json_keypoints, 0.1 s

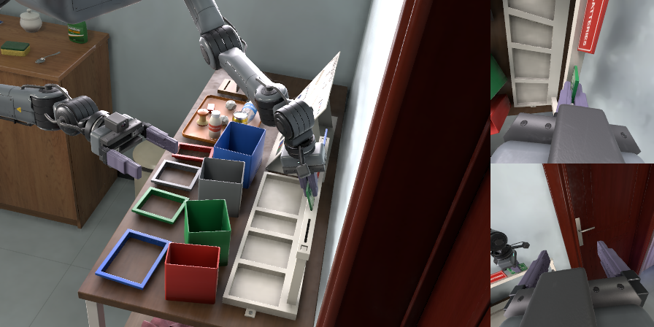R 438 -246 1194, 100 0 -4, 0 -100 0, 94. L 637 82 1013, 26 21 -94, 89 34 32, 9. Base. Camera 994 -856 1797, -40 70 -59, 83 56 9
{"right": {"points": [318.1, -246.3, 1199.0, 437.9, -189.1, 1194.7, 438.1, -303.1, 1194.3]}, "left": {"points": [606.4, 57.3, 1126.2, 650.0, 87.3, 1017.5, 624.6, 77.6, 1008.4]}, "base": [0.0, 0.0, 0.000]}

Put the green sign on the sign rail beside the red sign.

{"right": {"points": [318.2, -246.4, 1199.0, 438.0, -189.1, 1194.7, 438.2, -303.1, 1194.3]}, "left": {"points": [626.4, 63.9, 1129.7, 651.2, 86.9, 1014.1, 632.8, 79.8, 1010.5]}}
